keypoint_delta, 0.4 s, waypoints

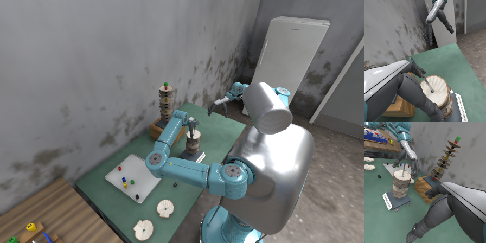R 271 663 937, -4 95 -30, -99 0 14, 96, tips 15 -13 123, 24 106 124, 7 106 125. L 93 699 797, 29 96 -4, -15 0 -99, 96, tips 15 12 123, 24 -106 124, 6 -106 125. Base. Camera 930, 2 61 79, 100 -4 0

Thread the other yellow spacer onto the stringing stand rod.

Rt500500500i500500500m500500500 L495485501t500500500i500500500m500500500 B500500500
